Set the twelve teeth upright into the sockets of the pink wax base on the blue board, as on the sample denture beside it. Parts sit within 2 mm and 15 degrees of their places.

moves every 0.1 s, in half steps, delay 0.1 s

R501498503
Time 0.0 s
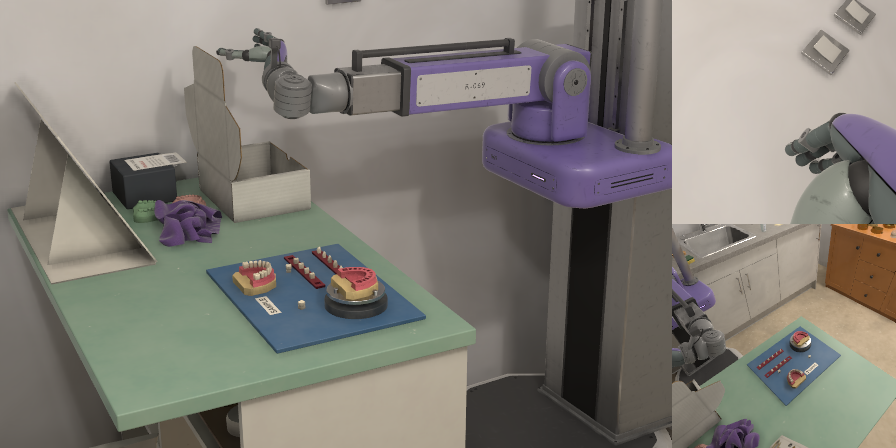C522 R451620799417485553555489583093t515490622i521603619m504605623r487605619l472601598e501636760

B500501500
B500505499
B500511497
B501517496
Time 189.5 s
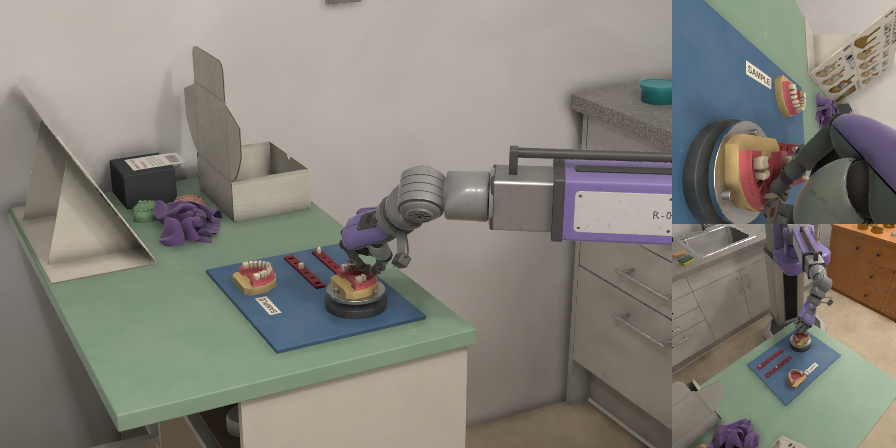C522 R510684666519584552407498537000t515541622i519557621m506537587r491531578l481532571e553641628

hold
hold
hold
Rt499496500i500502500
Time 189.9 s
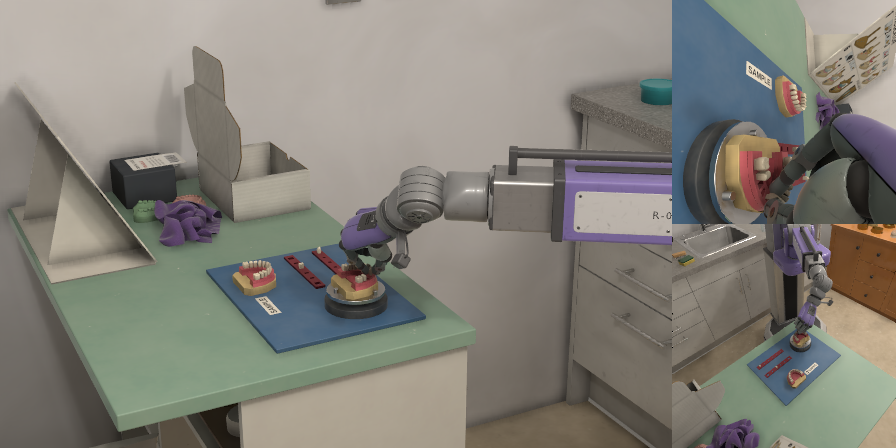C522 R510684665519583552407498537000t515541622i519557621m506537587r491531578l481532571e553641628

Ri499502500
Rt500497500
Rt499495500i499502500
Rt499495500i501504501
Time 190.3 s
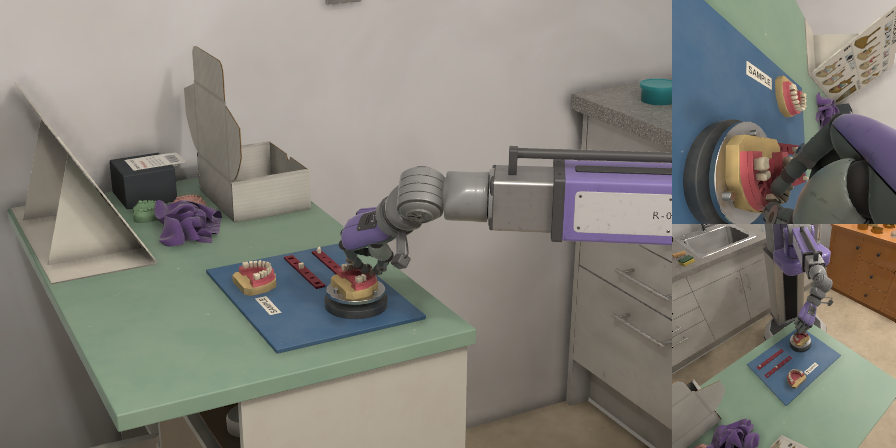C522 R510684665519584552407498537000t515537622i519559621m506536587r491531578l481532571e553641628

Rt498495500i501504501
Ri501502501
Ri501500500
Ri501500500
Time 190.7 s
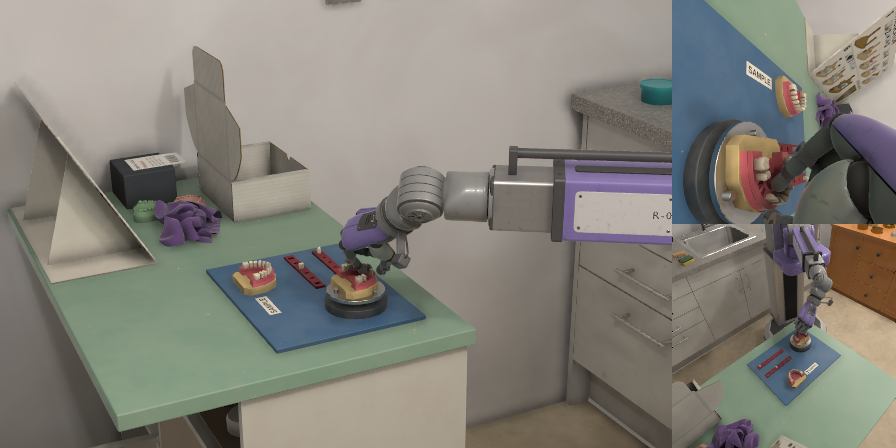C522 R510684665519584552407498537003t513532622i520562622m506536587r491531578l481532571e553641628

hold
Ri501500500
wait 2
R502486501t502499500i494509501
R501476503i494505501
R497472514500494500500i495501500
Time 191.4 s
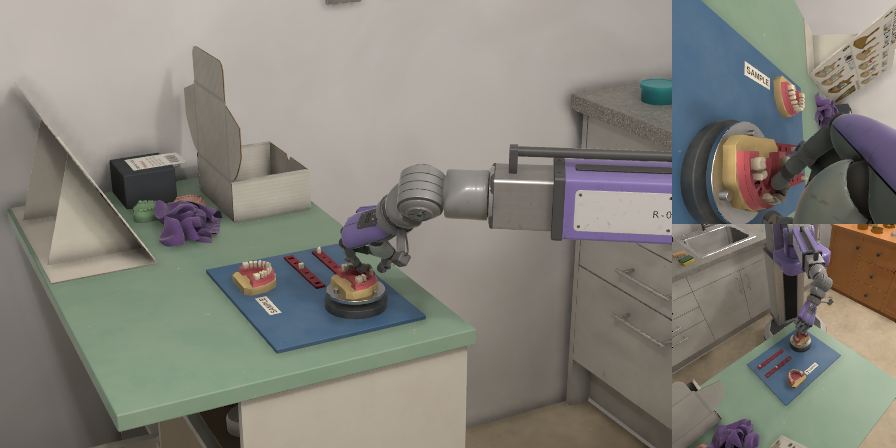C522 R510683665519583552407498537005t514531622i518567622m506536587r491531578l481532571e553641628

R490474528500486500500t501504499i499501500m500500499r500500499l501500499
R482482551500478500500t501499500i500503500m500500501l501500500
R476490570501472498500i500501500m500500501
R468496586503468499500t500498501
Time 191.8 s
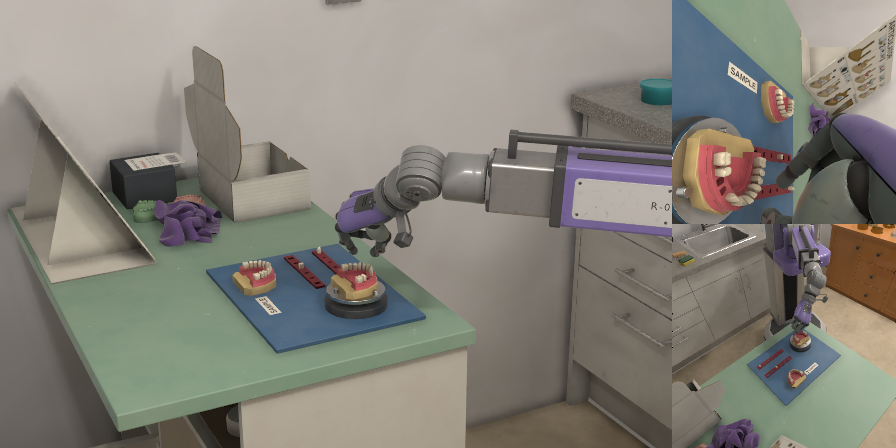C522 R507679675512583554403499524006t515531621i515569622m506536587r491531578l482532570e553636638

R464500598502466501500i499500500
R461504605502464501500i500500501m500500499
R463508608502464501500
R463512606502464501500i500498500
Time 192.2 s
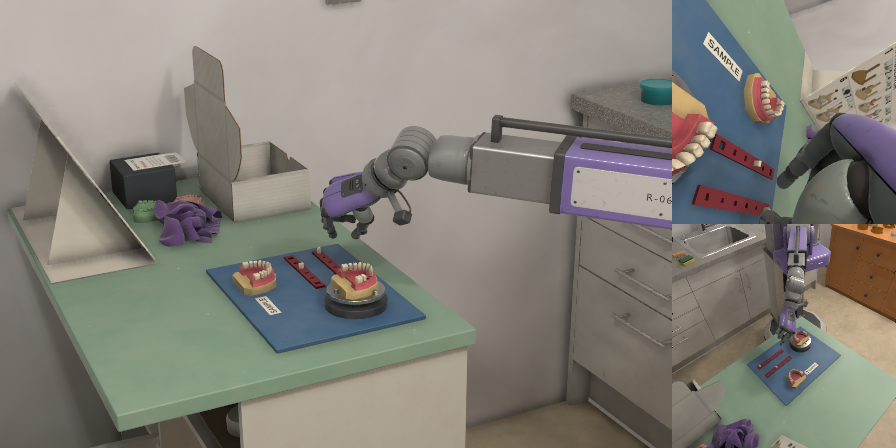C522 R499679693501583556400499502007t515531622i515569623m506536587r491531578l482532570e550637654

R464518604500466500500t500501500
R466524592502468501500t501506498i501494499m500499499r500499498l501500499
R471530577502470501500t500499500i500499500m500500501r500499500l500501500
R482536553502476501500t500500499i500501500m500500501r500499500
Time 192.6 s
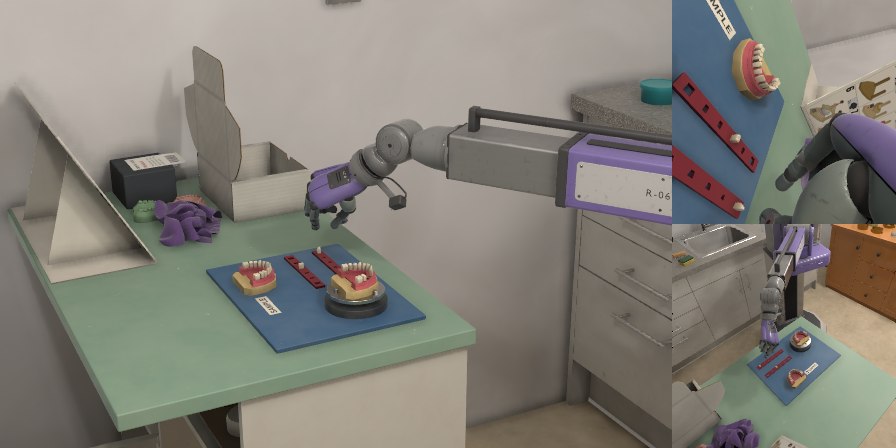C522 R490684715486582555403500476002t516534621i516564622m506536586r491531578l482532570e545641683

R490542535500482500500t500503499i500498500m500500499r500500499l501500500
R497538516t501508498i501493499m500498496r500499496l502499496
R501528504
R501516498t499495501i499502500m500501501r500501501l500501502
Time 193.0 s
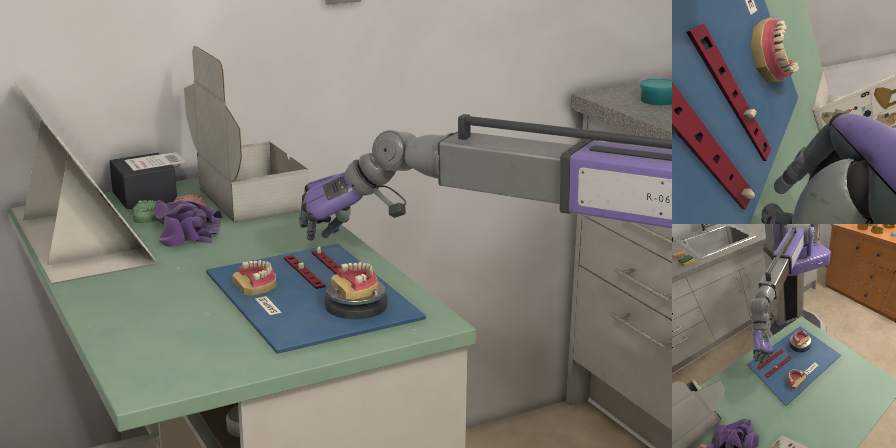C522 R489692719482582554405500469000t516538620i516560622m506535584r491530575l483531567e544648690

Rt499492502i499505501m500502503l500501502
R501498498
Rl500500502
hold
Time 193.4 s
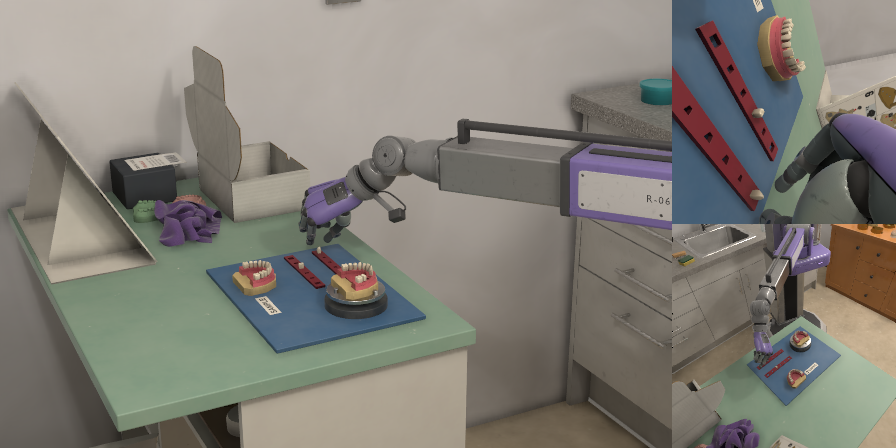C522 R489693719482582554405500469005t515531622i515565623m506537587r491532578l482532569e544649690

hold
R503504499
R501512498502500501500
R501516498
R501514498
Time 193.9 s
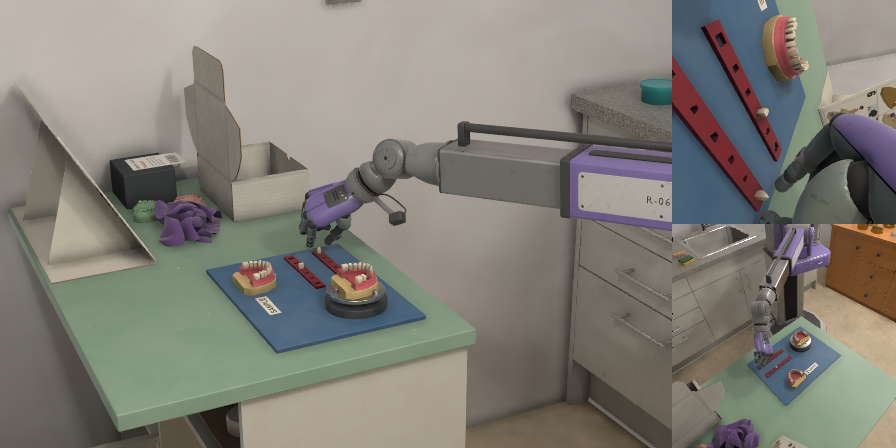C522 R489695719482582555405500469005t515530622i515565623m506537587r491532578l482532570e544650689

R502512501
R502508501
hold
hold
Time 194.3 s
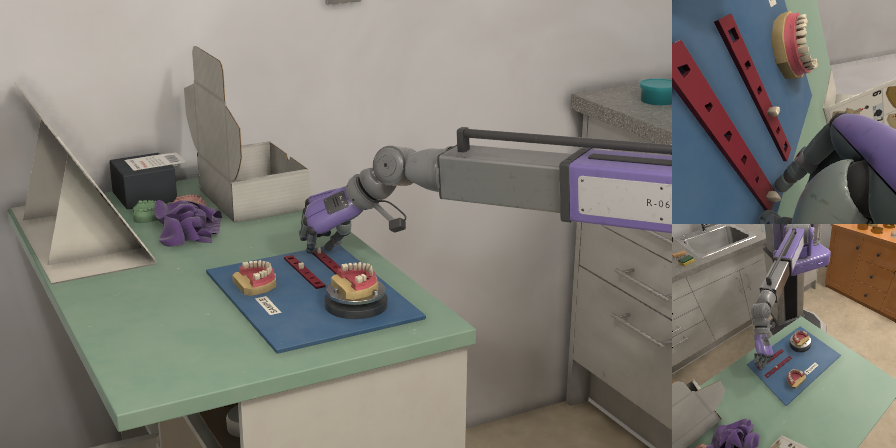C522 R489697719482582555405500469005t515530622i515565623m506537587r491532578l482532570e544652689

R501498498
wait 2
Rt500504500i502496499
hold
Rt500504500i501496499
Rt500505500i501496499
Rt501505500i501496499
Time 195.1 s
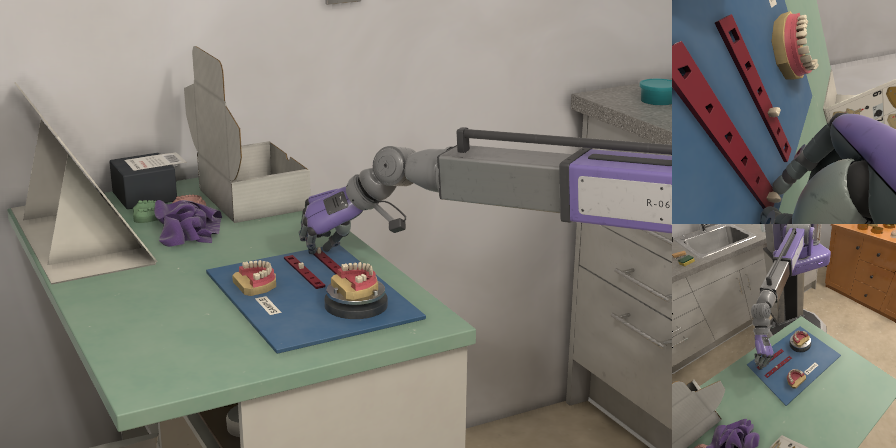C522 R489697719482582555405500469000t515534622i517561622m506537587r491532578l482532570e544652689

Rt501506499i501496499
Rt501505499i501496499
Rt501507498i501496499
Rt501508498i501496499
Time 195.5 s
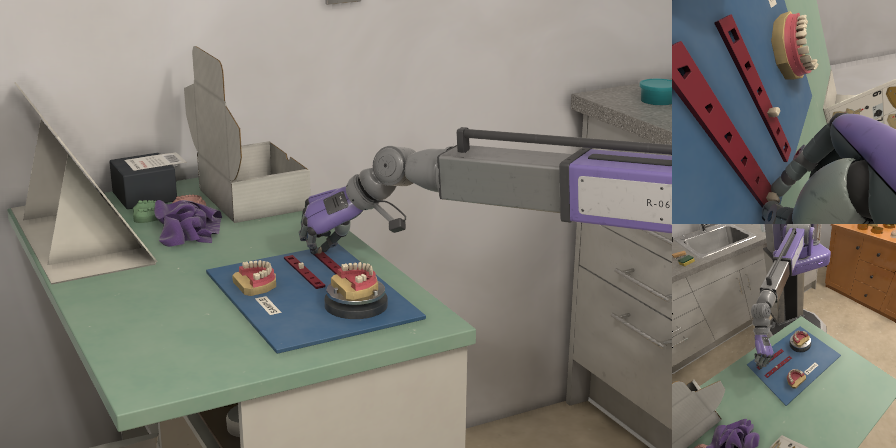C522 R489697719482582555405500469000t516539622i518558621m506537587r491532578l482532570e544652689

hold
Rt500508498
Rt500508497
hold
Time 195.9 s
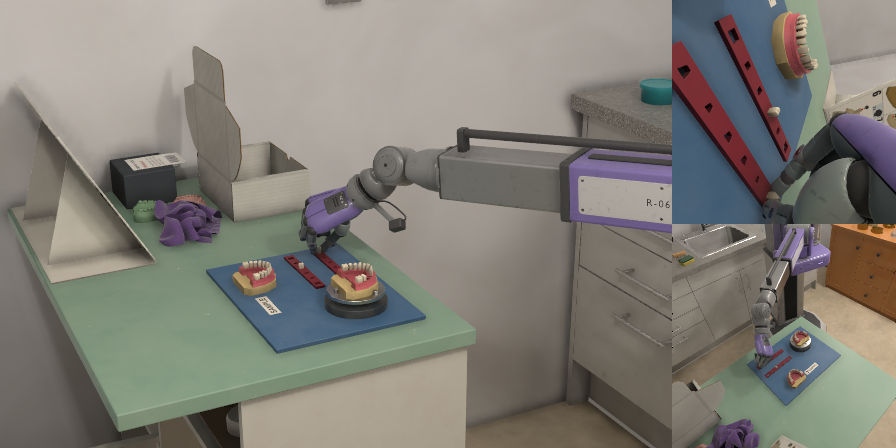C522 R489697719482582555405500469000t516540622i519558621m506537587r491532578l482532570e544652689

hold
hold
R502496501
R502494501
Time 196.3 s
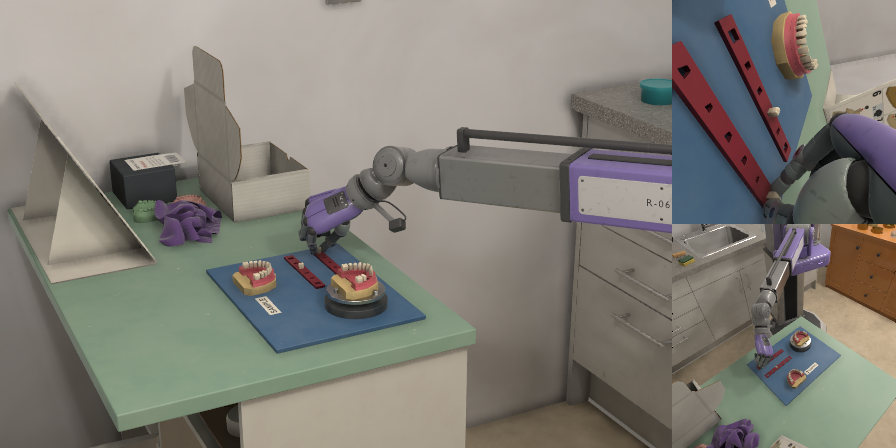C522 R489697719482582555405500469000t515541622i519559621m506537587r491532578l482532570e544652689

hold
R501494498
hold
R501494498
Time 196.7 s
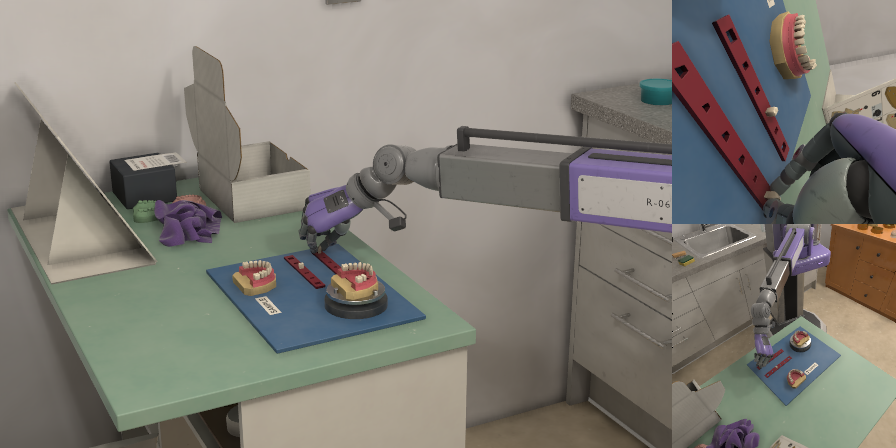C522 R489696719482582555405500469000t515541622i519559621m506537587r491532578l482532570e544652689

hold
R502494501
R502492501
R503490499
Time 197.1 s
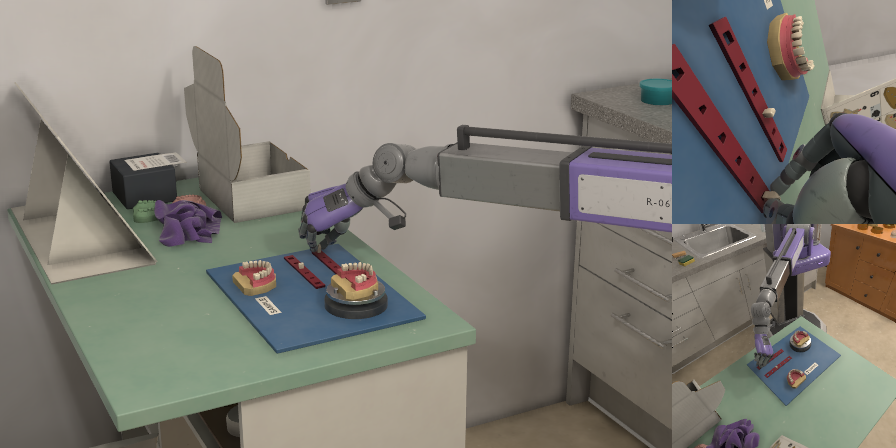C522 R489696719482582555405500469000t515541622i519559621m506537587r491532578l482532570e544651689

R501488498
R501486498
R500488500
hold
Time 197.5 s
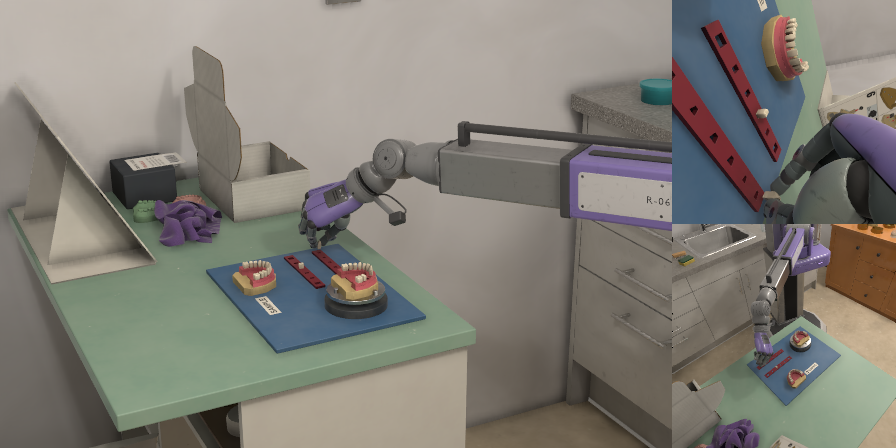C522 R489694719482582555405500469000t515541622i519559621m506537587r491532578l482532570e544649689

hold
hold
R503486499
R503474497
R505460493500504500500
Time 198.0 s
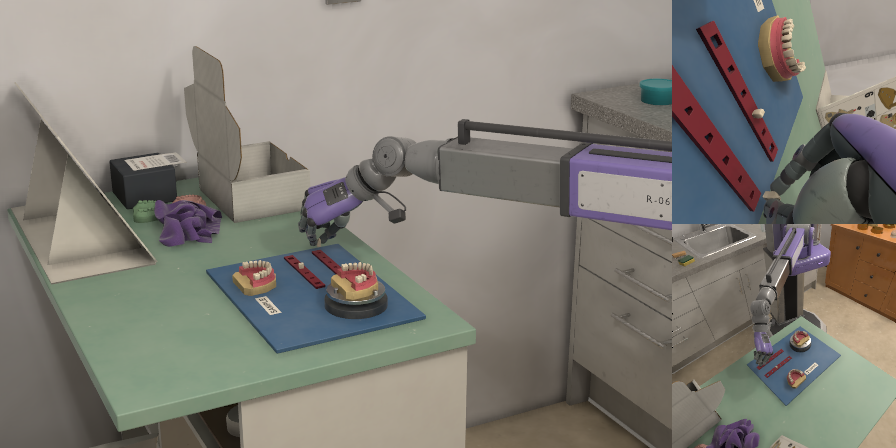C522 R489692719482582555405500469000t515541622i519559621m506537587r491532578l482532570e544647689

R505452485498510499500
R510452472498518499500
R515456457498524499500
R521466440498530499500
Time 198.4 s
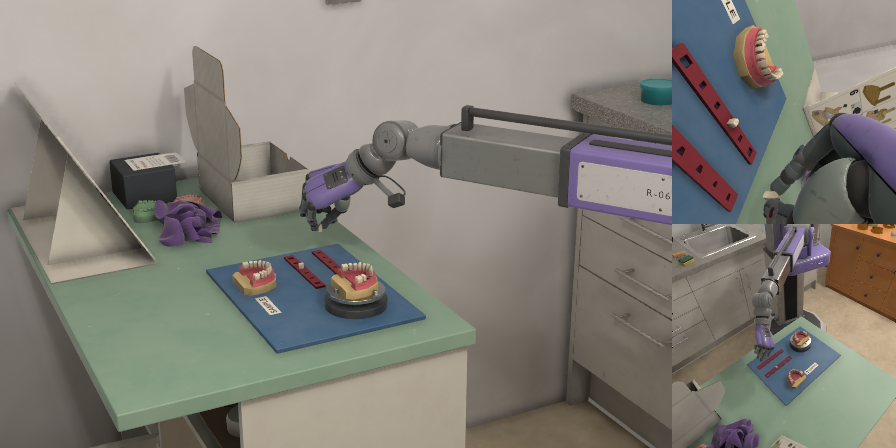C522 R490684716486582555403500475000t515541622i519559621m506537587r491532578l482532570e544641685

R525470428498534499500
R528478421498536499500
R529482417498538499500
R529486415498538499500
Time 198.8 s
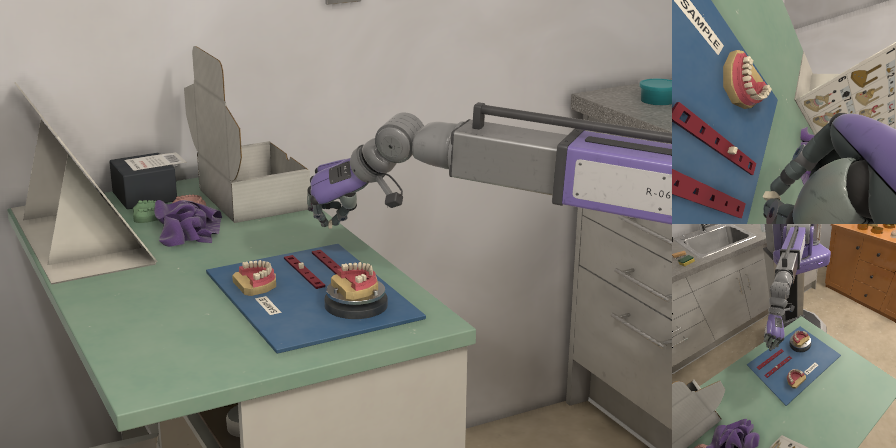C522 R495678702499583555400500498000t515541622i519559621m506537587r491532578l482532570e546635667

R531490416498538499500
R532494414496538499500
R529496415496538499500
R528498419496536499500
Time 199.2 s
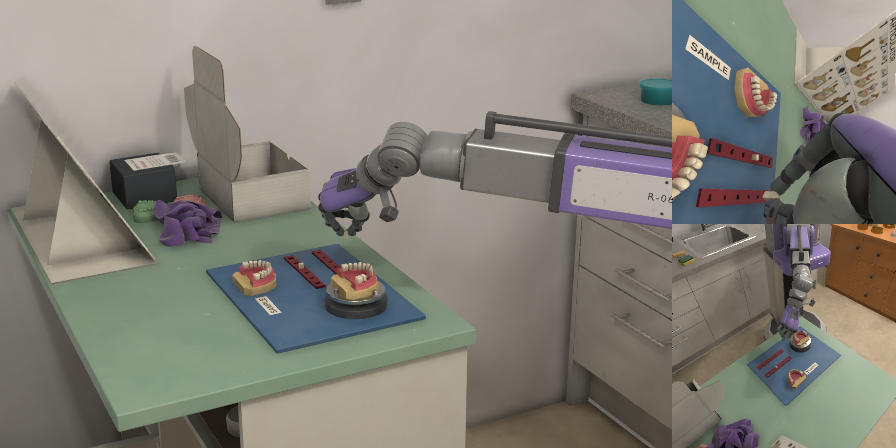C522 R502676685513584552403500525000t515541622i519559621m506537587r491532578l482532570e547633647

R528502425498536499500
R524506438498532499500
R520510450496530499500
R513514462496524499500
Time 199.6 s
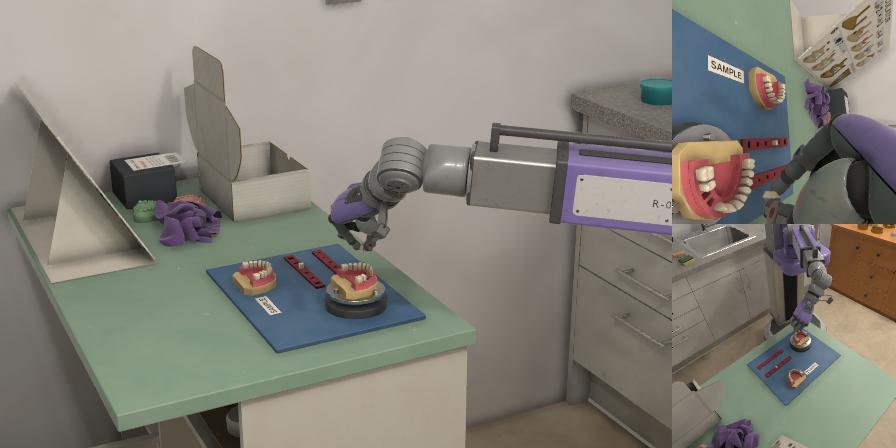C522 R508677668527585546413500550000t515541622i519559621m506537587r491532578l482532570e545634629

R509520474498518499500
R505524487
R503522497
R502512501
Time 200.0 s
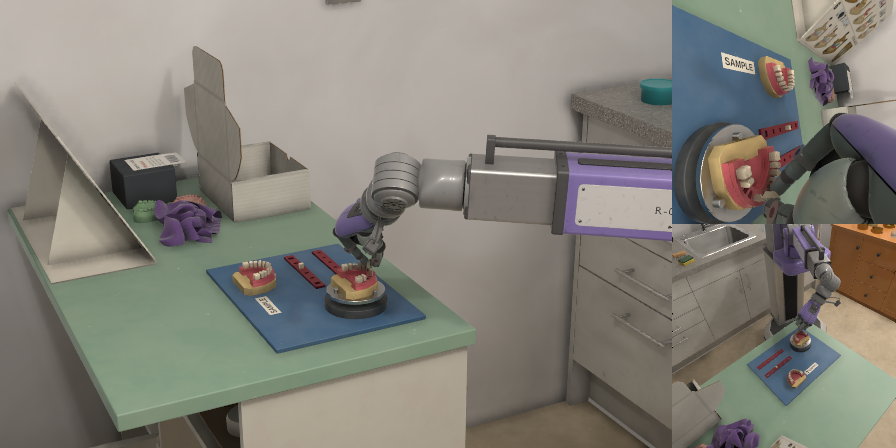C522 R510680663531585542419501559000t515541622i519559621m506537587r491532578l482532570e544636625

R502504501
hold
hold
R499502502
R499506502
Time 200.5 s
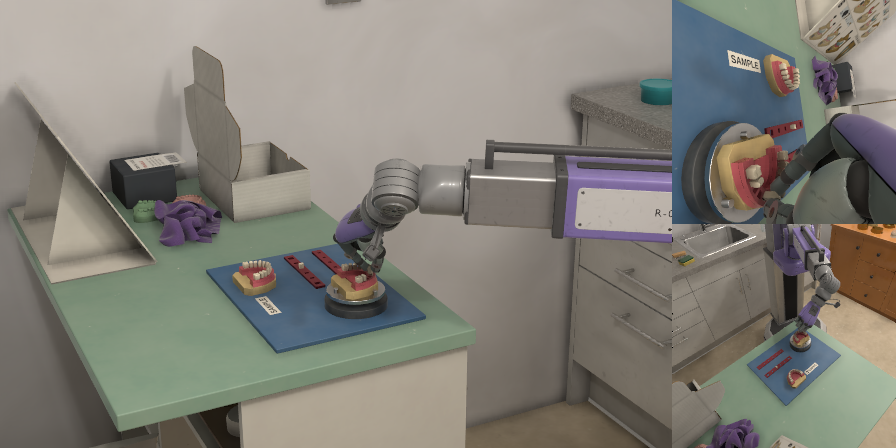C522 R510682663532585541419501559000t515541622i519559621m506537587r491532578l482532570e544638625

R499506502502502501500
R502504501
R502502501500500500500
R502502501
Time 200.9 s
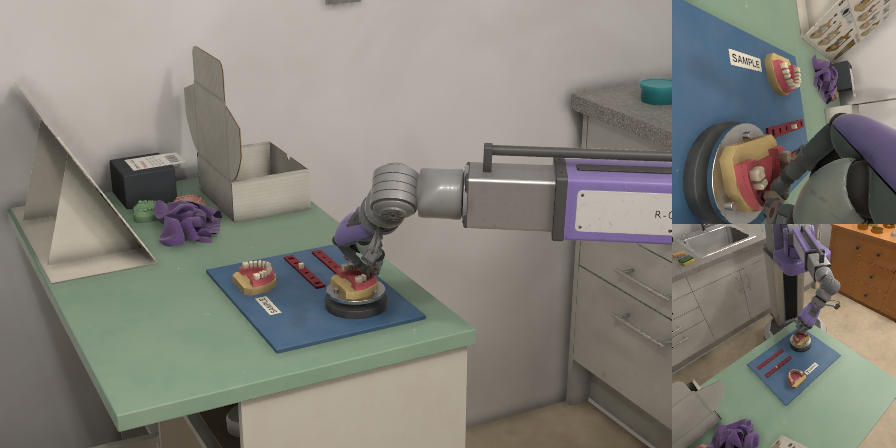C522 R510684663532585542420501559000t515541622i519559621m506537587r491532578l482532570e543639625

R502502501
hold
hold
hold
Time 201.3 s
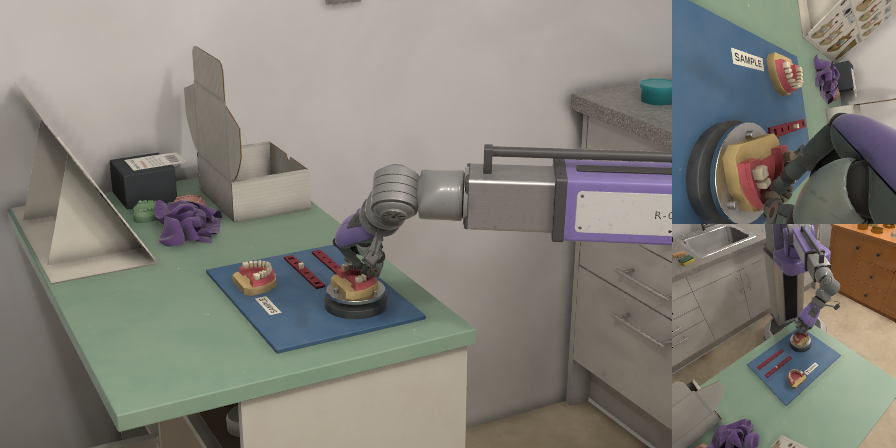C522 R510684663532585542419501559000t515541622i519559621m506537587r491532578l482532570e543640625

hold
R500500500
hold
R502500501
hold
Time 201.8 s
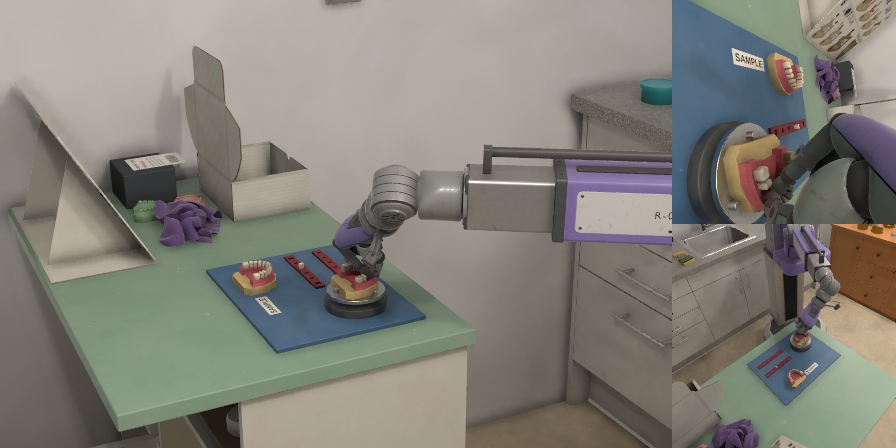C522 R510684663532585542419501559000t515541622i519559621m506537587r491532578l482532570e543640625

hold
hold
Rt499496500i499502500
Rt500496500
